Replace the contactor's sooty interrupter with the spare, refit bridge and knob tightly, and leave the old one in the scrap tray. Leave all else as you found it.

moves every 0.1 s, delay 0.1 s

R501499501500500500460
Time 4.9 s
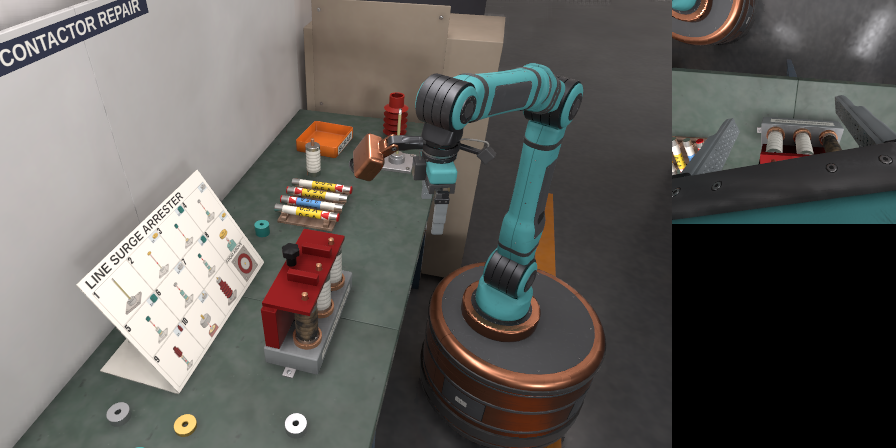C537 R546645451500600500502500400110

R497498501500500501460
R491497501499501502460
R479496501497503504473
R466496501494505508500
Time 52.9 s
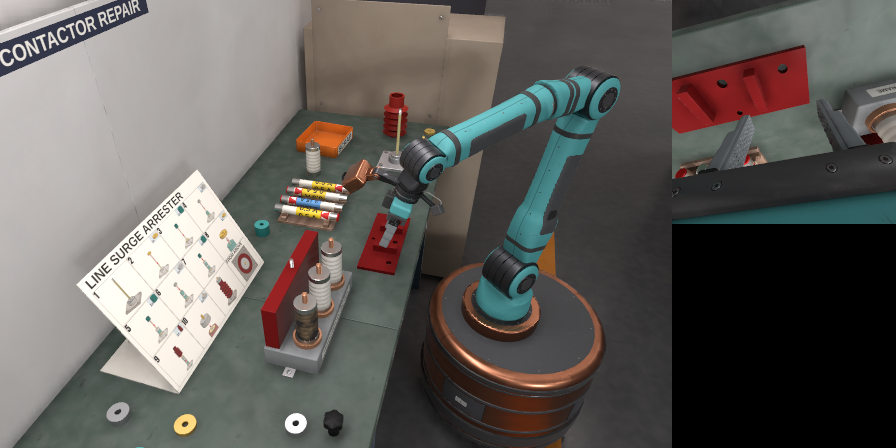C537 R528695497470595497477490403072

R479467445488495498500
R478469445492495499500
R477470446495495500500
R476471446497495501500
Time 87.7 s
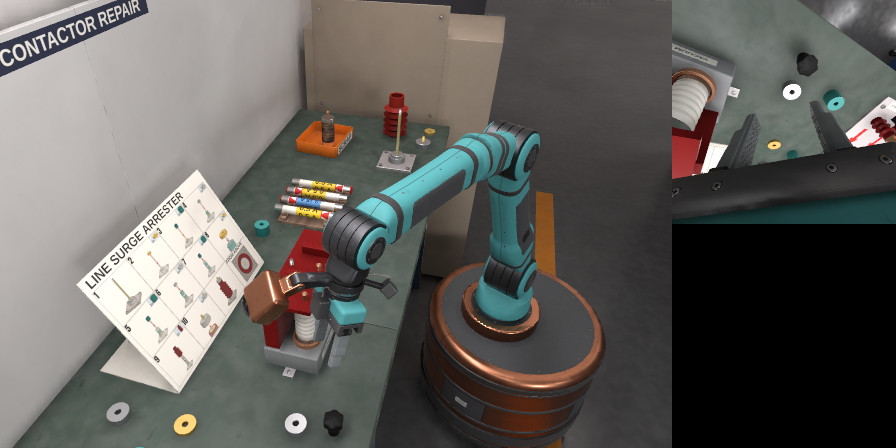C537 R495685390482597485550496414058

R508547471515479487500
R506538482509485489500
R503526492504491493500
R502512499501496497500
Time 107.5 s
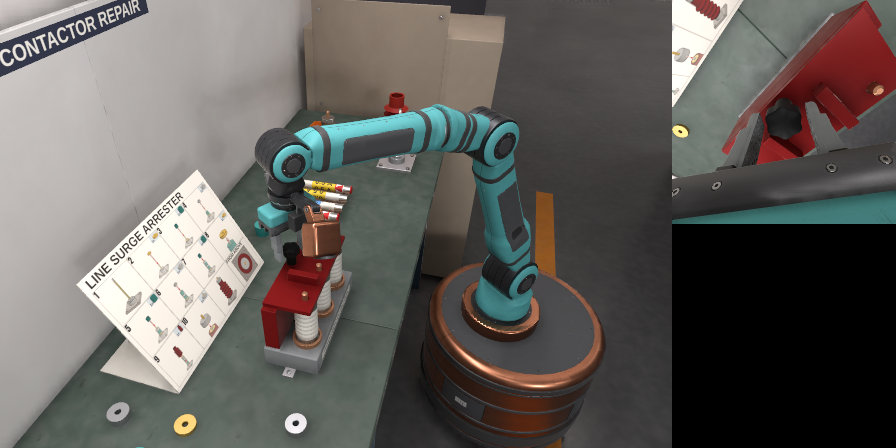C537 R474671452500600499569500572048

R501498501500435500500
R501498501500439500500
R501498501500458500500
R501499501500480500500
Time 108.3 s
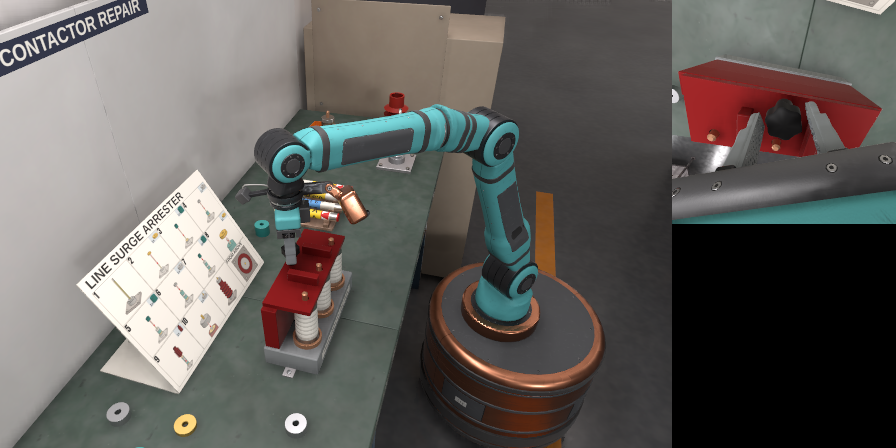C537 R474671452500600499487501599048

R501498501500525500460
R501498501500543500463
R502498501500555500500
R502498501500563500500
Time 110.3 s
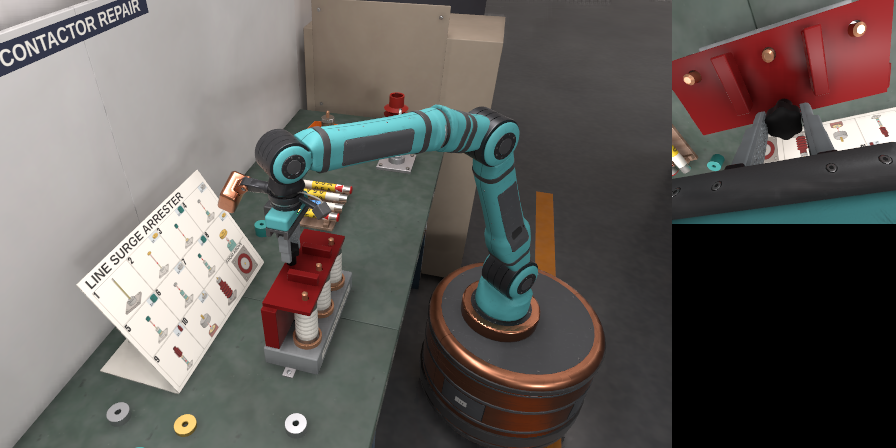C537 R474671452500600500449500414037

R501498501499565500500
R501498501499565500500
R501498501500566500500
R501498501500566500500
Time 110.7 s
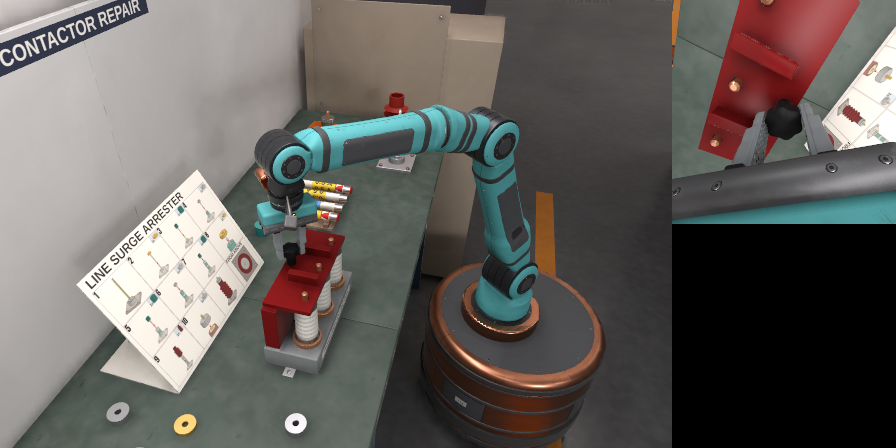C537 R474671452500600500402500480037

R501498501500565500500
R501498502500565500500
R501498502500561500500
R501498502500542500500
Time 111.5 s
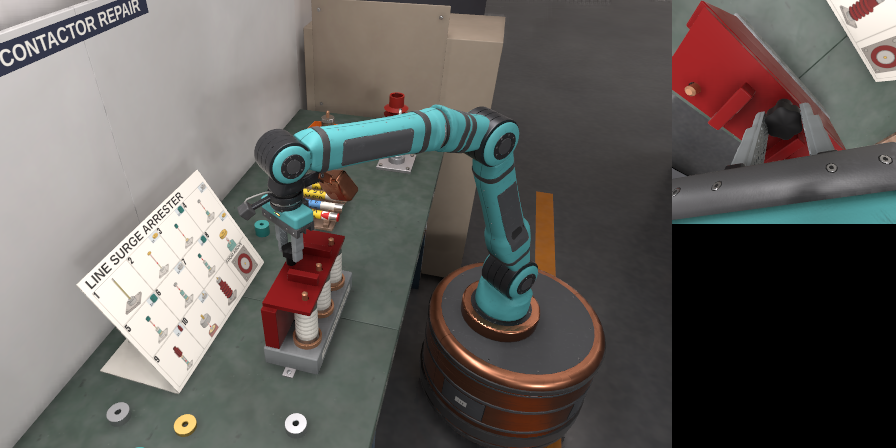C537 R474671452500600500431500572037

R501498501500487500512
R501498501500474500500
R501499501500457500500
R501499501500445500500
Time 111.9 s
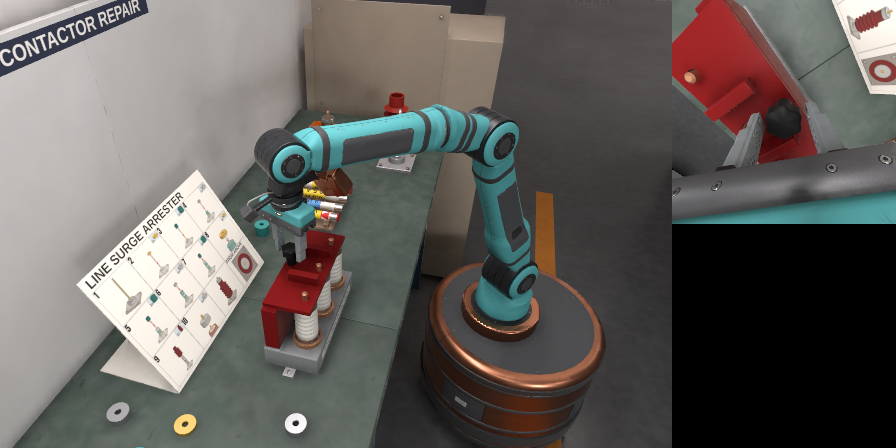C537 R474671452500600500413500550049

R501499501500437501500
R502498501500435501500
R502498501500434501500
R501498501500434500500
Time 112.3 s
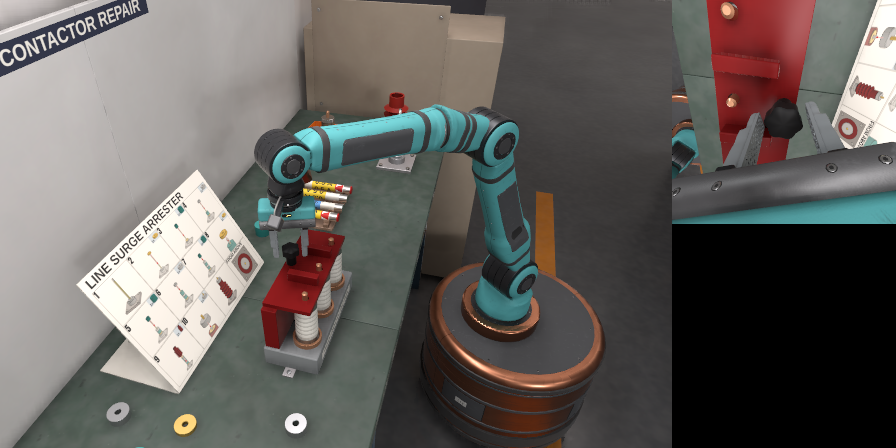C537 R474671452500600500404500471049

R501499501499435500500
R501499501499435501500
R501499501499435501500
R501498501500435501500
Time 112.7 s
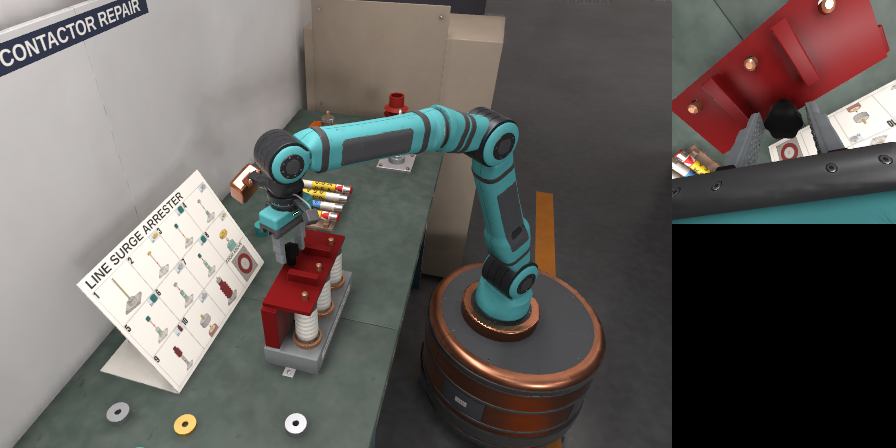C537 R474671452501600500448500415049

R501498501500435501500
R501498501500435501500
R502498502499434500500
R501499501499434500500
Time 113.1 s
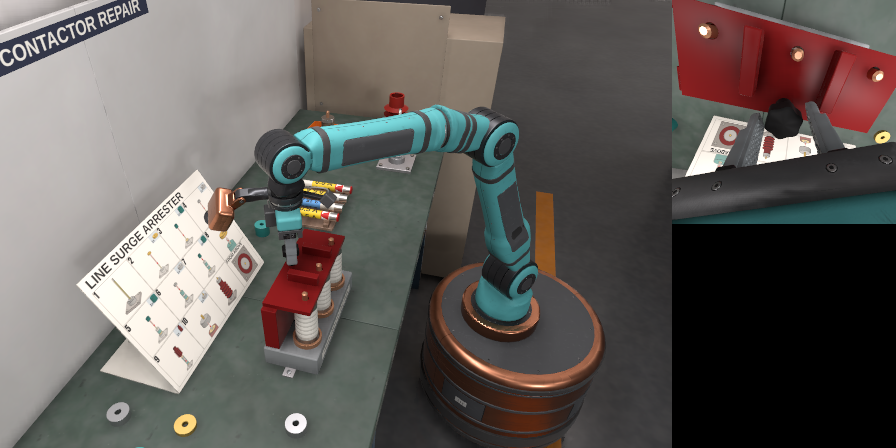C537 R474671452500600500528500404049

R501499501499435500500
R501498501499435500500
R501498501499435500500
R501498502500435500500
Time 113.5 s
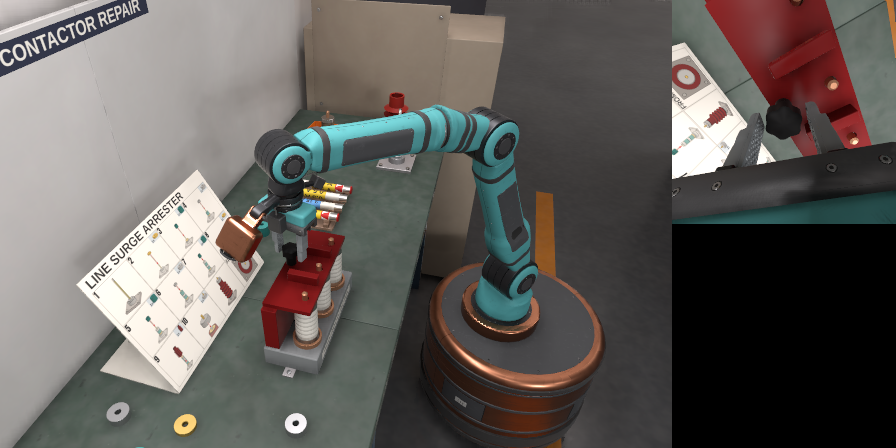C537 R474671452500600500590500457049

R501499501500435501500
R501498501500434500500
R501498501499434500500
R501498501499435500500
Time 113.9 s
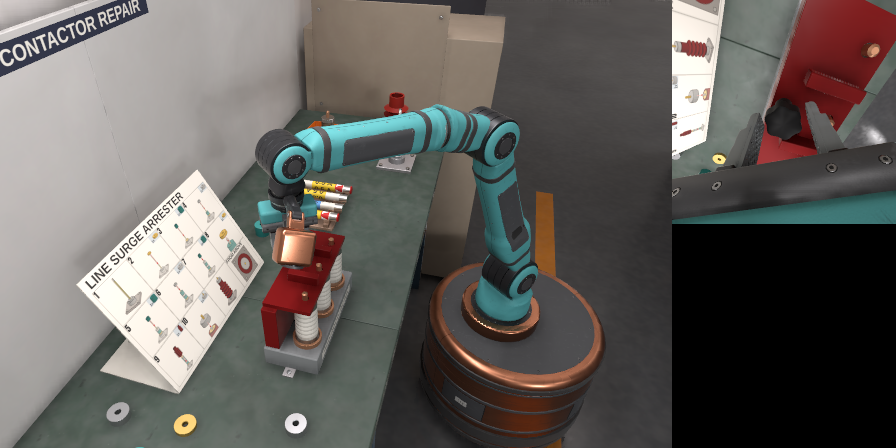C537 R474671452500600500588500548049

R501499501500435500500
R501498501500435500500
R501499501500435500500
R501498501500439500500
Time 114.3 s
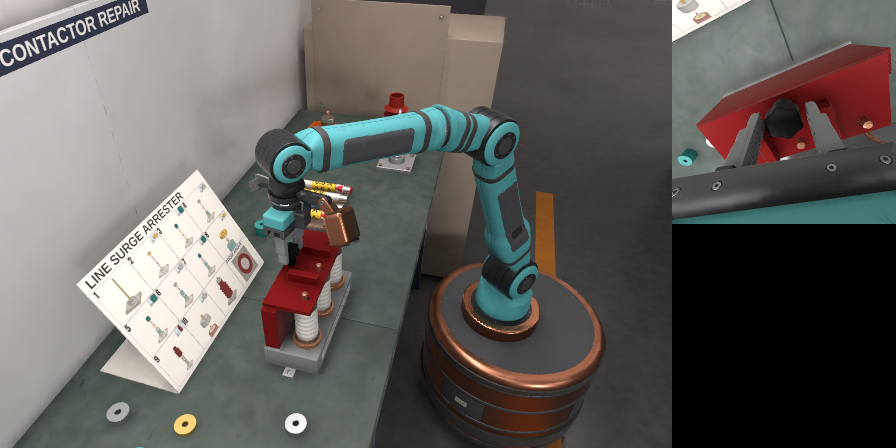C537 R474671452500600499524501597049

R501498501500458500500
R501498501500480500500
hold
hold
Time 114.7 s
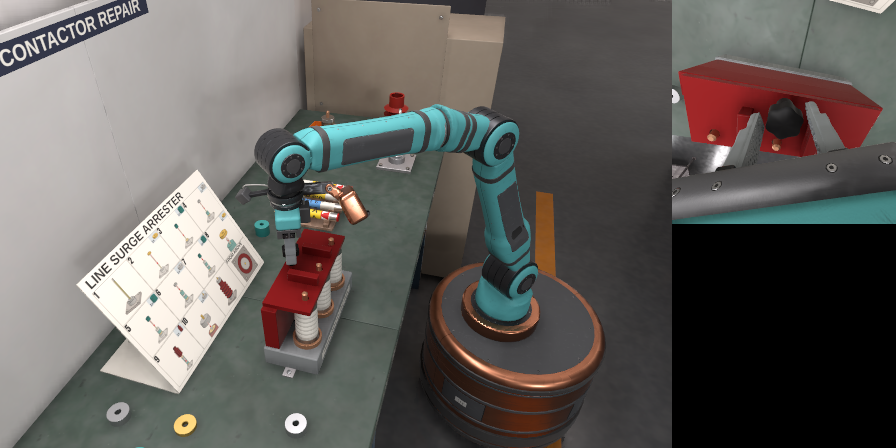C537 R474671452500600499486501599049

hold
R501499501500512500460
R501499501500525500460
R501499501500542500462
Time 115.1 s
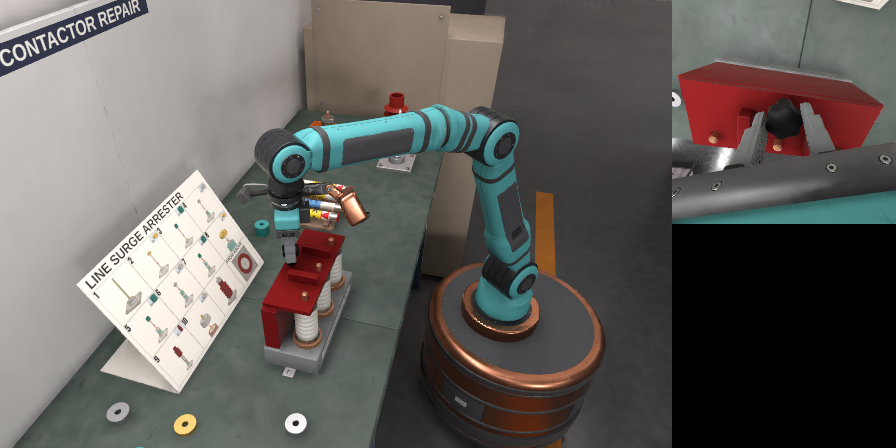C537 R474671452500600499495501600037

R501499501501555500500
R501499501501563500500
R501499501500565500500
R501499501500565499500
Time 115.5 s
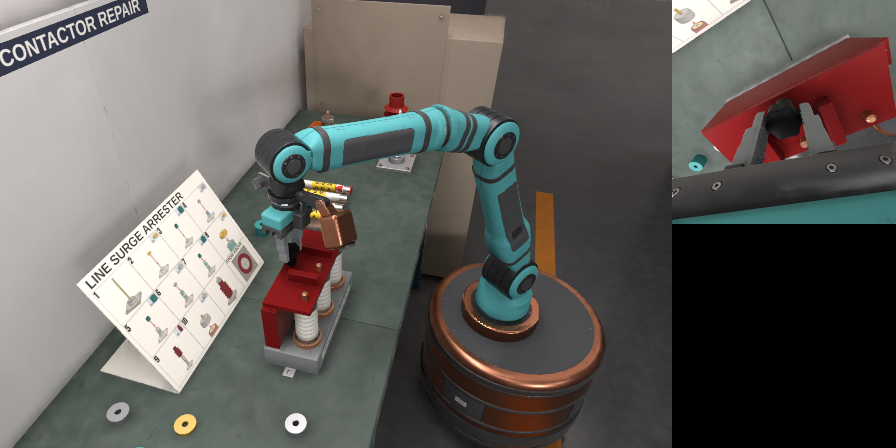C537 R474671452500600499560501580037

R501499501500565499500
R501499501500565499500
R501499501500566499500
R501499501500566499500
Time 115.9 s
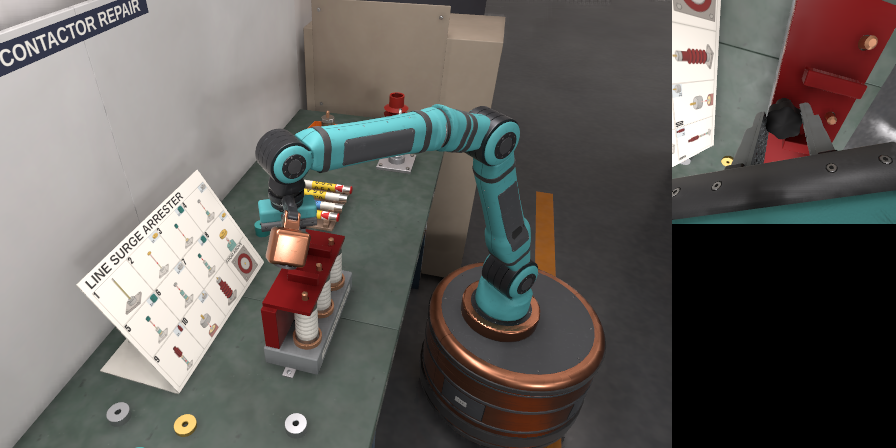C537 R474671452499600500600501510037

R501499501500565499500
R501499501500565499500
R501499501499565499500
R501499501499566499500
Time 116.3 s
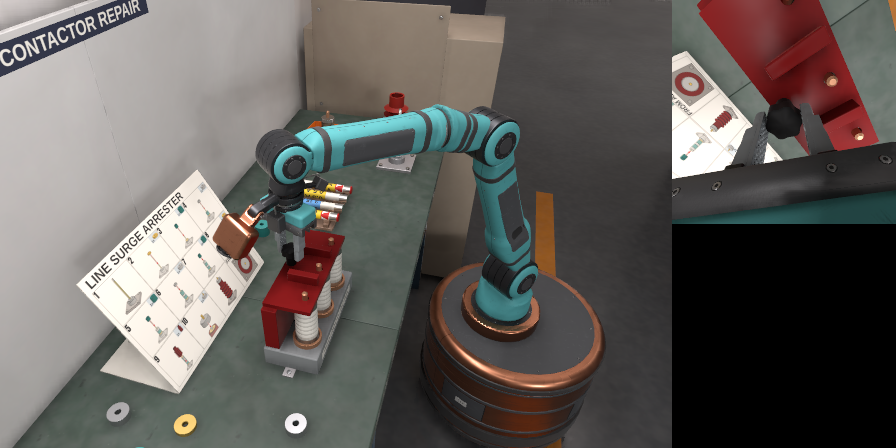C537 R474671452499600500574501433037

R501499501499566499500
R501499501499565499500
R501499501499565499500
R501499501499565500500
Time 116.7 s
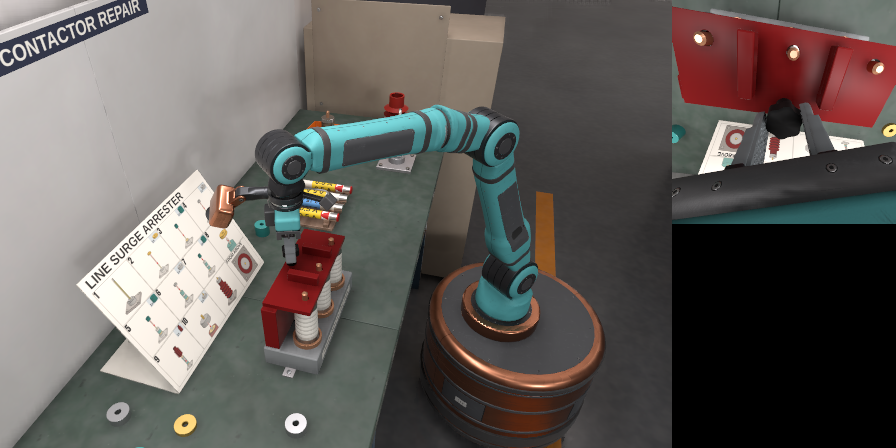C537 R474671452500600501500501400037

R501499501499566500500
R501499501499565500500
R501499501499565500500
R501499501499565500500
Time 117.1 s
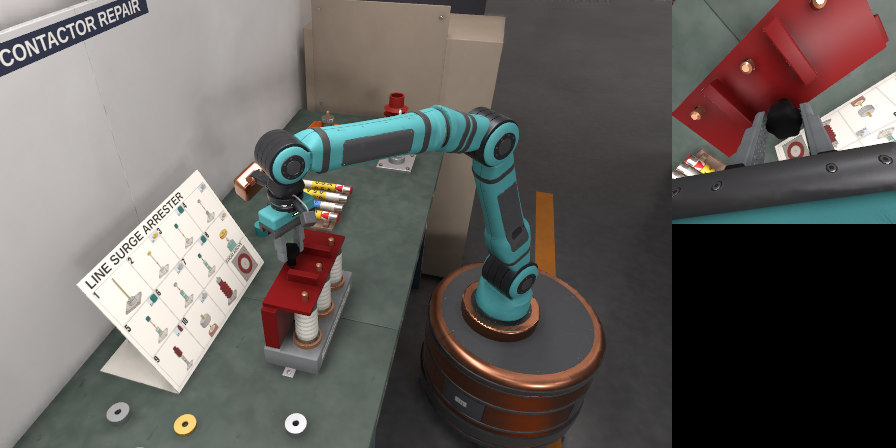C537 R474671452500600500426500433037

R501499501499566500500
R501499501499566500500
R501499501500565500500
R501499501500565500500
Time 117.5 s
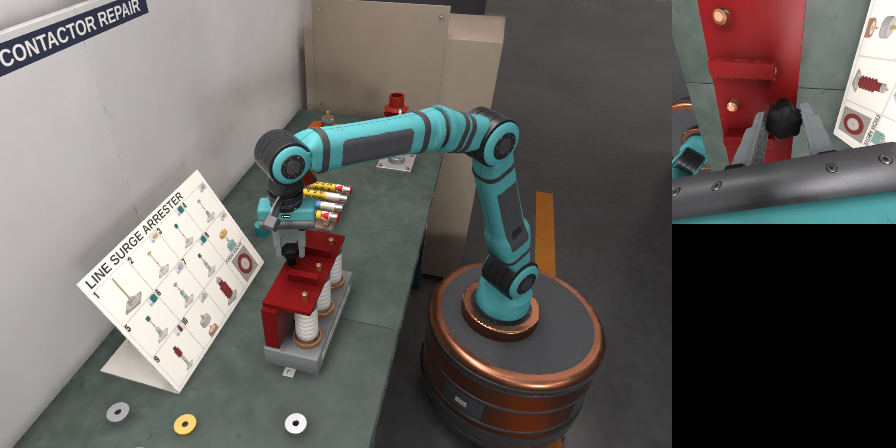C537 R474671452500600500402500521037

R501499501500561500500
R501499501500542500500
R501499501500520500500
hold
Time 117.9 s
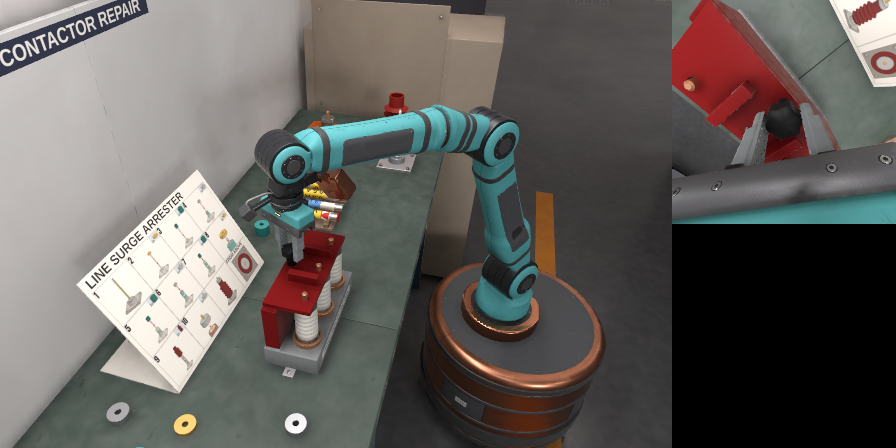C537 R474671452500600500428500570037

R501499501500501500500
hold
hold
R501499501500489500512
R501499501500475500500
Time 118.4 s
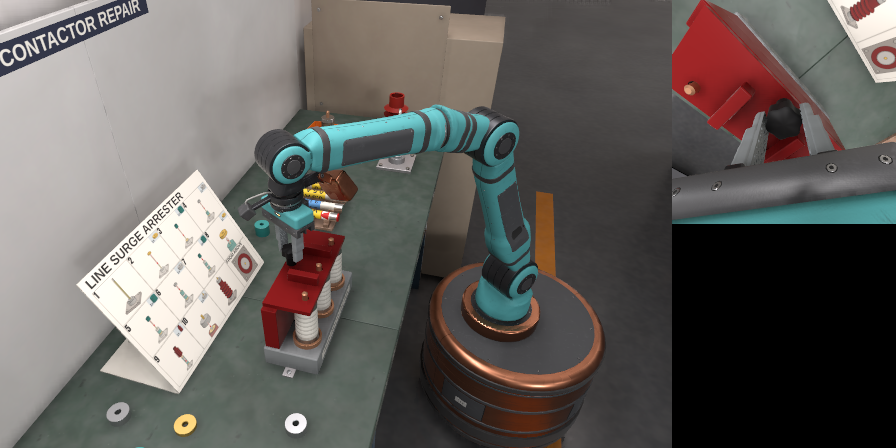C537 R474671452500600500429500571037

R501499501500457500500
R501498501500445501500
R501498501500437501500
R502498501500435501500
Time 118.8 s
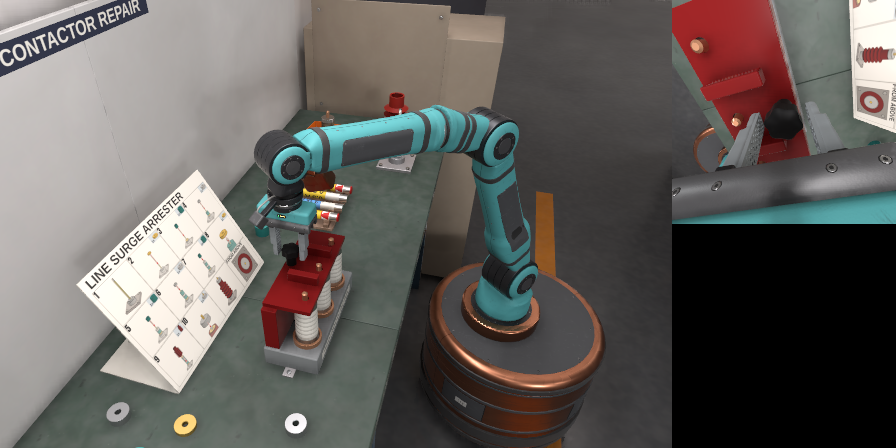C537 R474672452500600500403500523049

R501498501500434500500
R501498501500435500500
R501498501499435501500
R502499501499435501500
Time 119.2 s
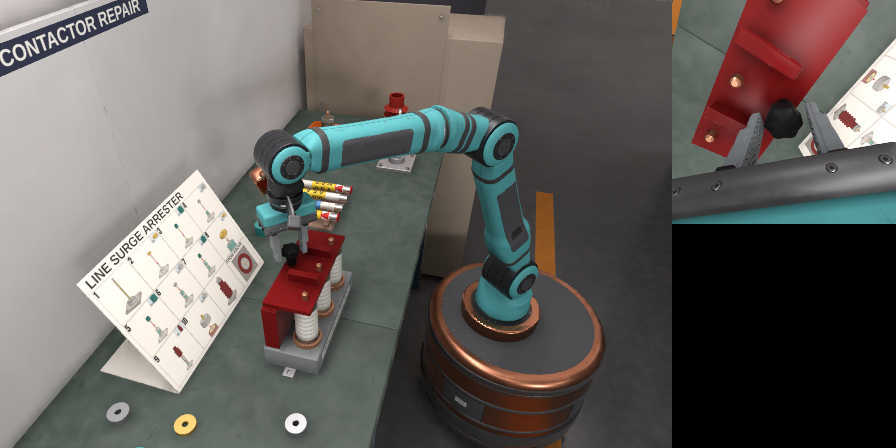C537 R474671452501600500418501443049

R502498502499435501500
R501498502500435501500
R501498501500434501500
R501498501500434501500
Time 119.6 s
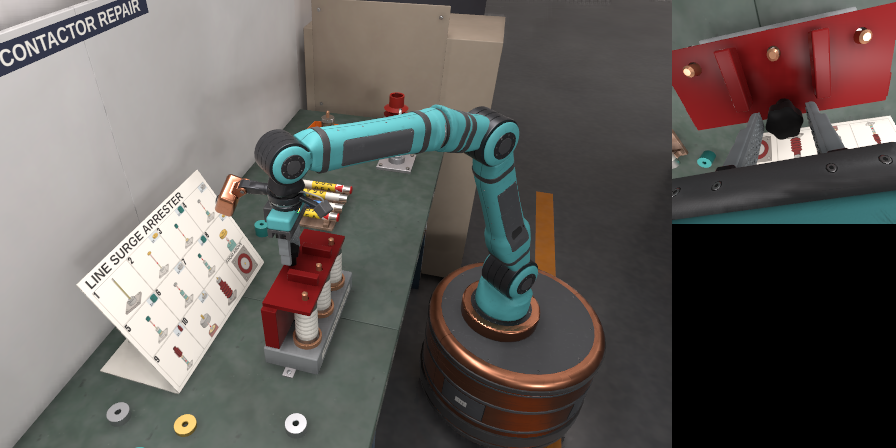C537 R474671452500600500487500401049

R501499501499435500500
R501499501499435500500
R501499501499435500500
R501498501500435500500
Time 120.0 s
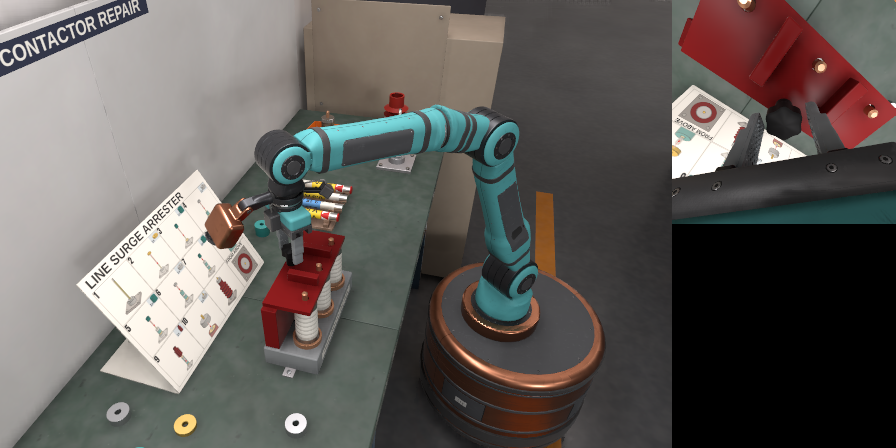C537 R474672452500600500565500424049

R501498501500435500500
R501498501499435500500
R501498501499434500500
R501498502499434500500
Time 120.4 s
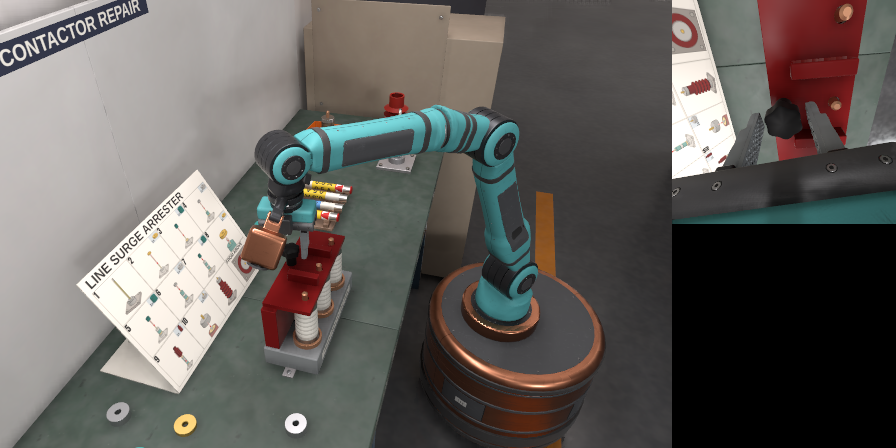C537 R474672452500600500600500497049

R501499501500435500500
R501499501500435500500
R501498501500435500500
R501498501500435500500
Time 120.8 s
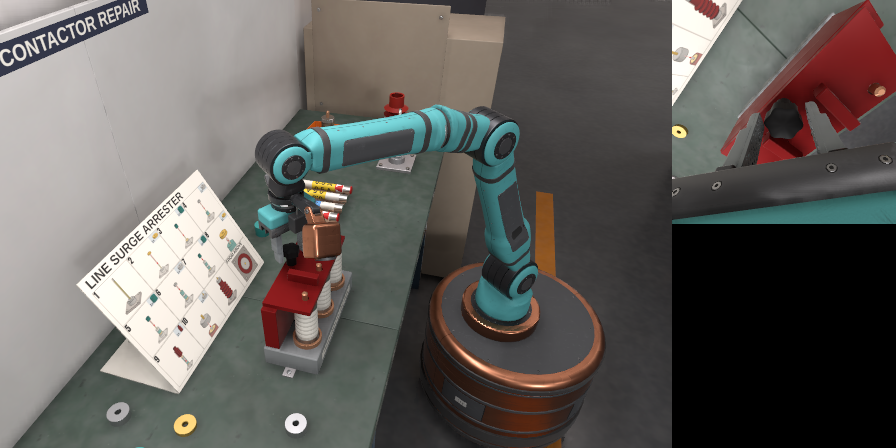C537 R474672452500600500569500573049

R501498501500435500500
R501499501500438500500
R501499501500458500500
R501498501500480500500
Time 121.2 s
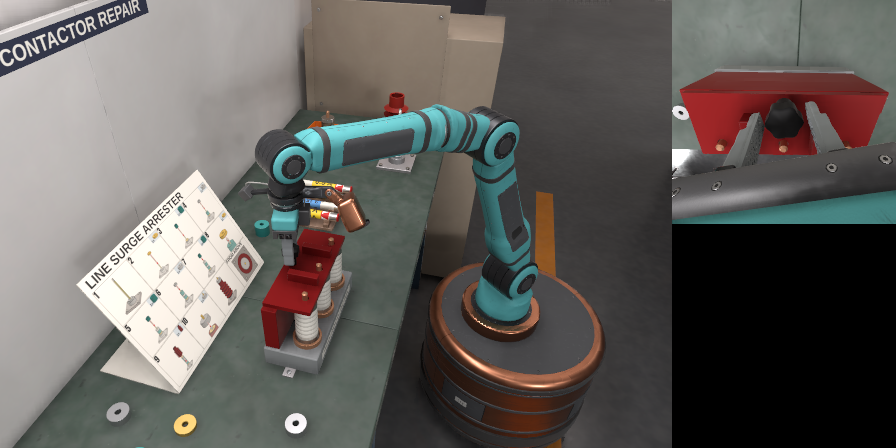C537 R474672452500600499496501600049

R501498501
hold
hold
R501499501500512500460
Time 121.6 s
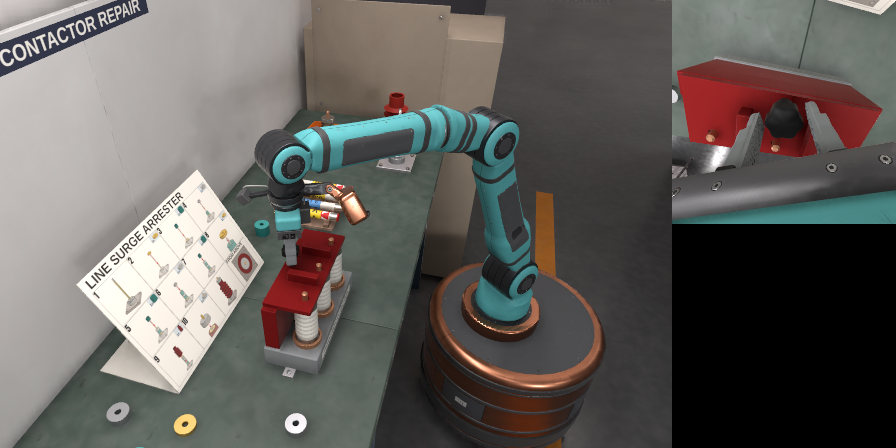C537 R474671452500600500486500599049

R501498501500525500460
R501498501500543500463
R501498501500555500500
R501498501500563500500
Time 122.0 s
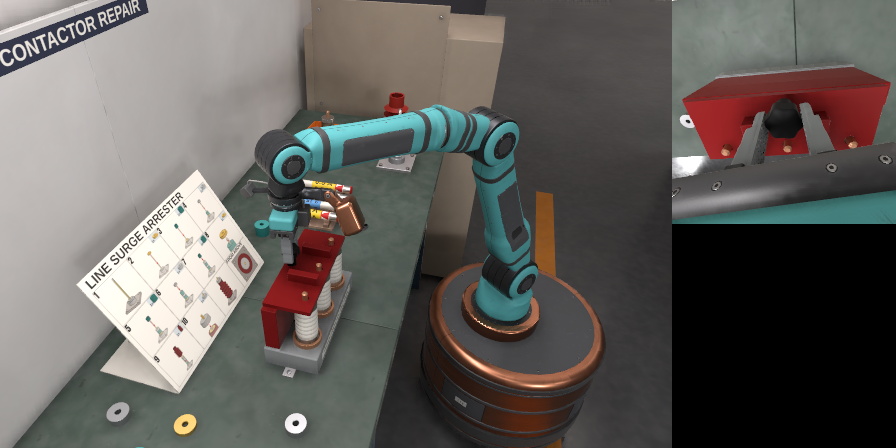C537 R474672452500600500532500595037

R501499501500565500500
R501499501500565500500
R501499501500565499500
R501499501500565499500
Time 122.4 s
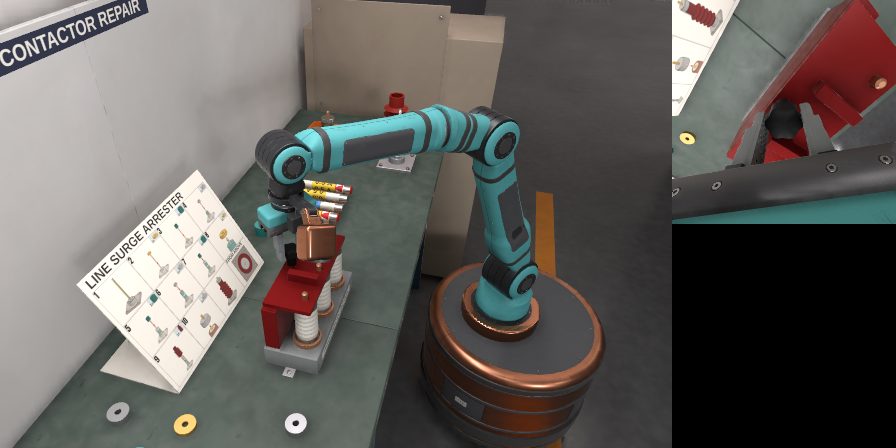C537 R474672452500600500592500540037

R501499501500566499500
R501499501500566499500
R501499501500566499500
R501499501500565499500
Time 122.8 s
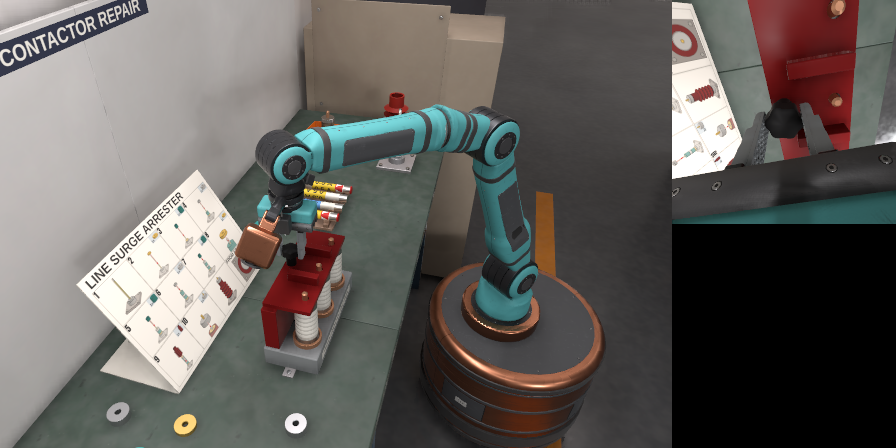C537 R474672452500600500595500468037

R501499501499565499500
R501499501499565499500
R501499501499566499500
R501499501499566499500
